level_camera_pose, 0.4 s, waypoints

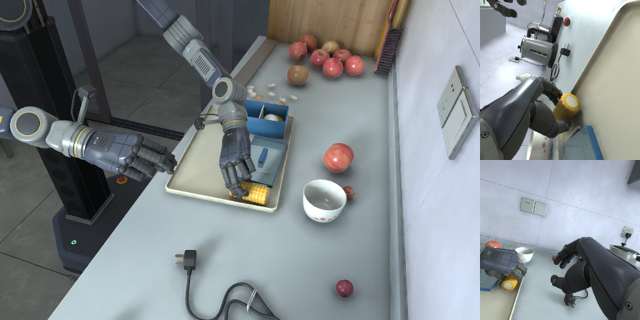R -135 452 488, 70 70 12, 66 -58 -47, 20, tips 15 30 124, 23 64 125, 6 64 125, -10 40 66, -22 39 59. L 28 590 569, 43 82 -36, 31 24 92, 35, tips 15 -21 124, 24 -72 125, 7 -71 125, -10 -40 59, -21 -40 53. Base. Camera 624, 2 66 75, 100 -3 0
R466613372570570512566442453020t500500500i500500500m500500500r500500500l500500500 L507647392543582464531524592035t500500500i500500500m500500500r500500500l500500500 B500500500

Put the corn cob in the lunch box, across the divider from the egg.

L507646392543582464531524592020t501484497i499508498m500507498r499498497l500499498
